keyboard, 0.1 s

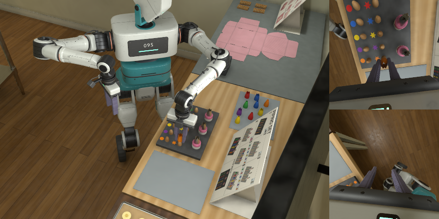R -228 1048 1040, 0 100 0, -53 0 85, 57. L 98 1154 944, 0 100 0, 92 -1 -38, 25. Base. Camera 1223, 1 71 70, 100 -2 0

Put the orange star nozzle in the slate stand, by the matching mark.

L> f1 w1 x25
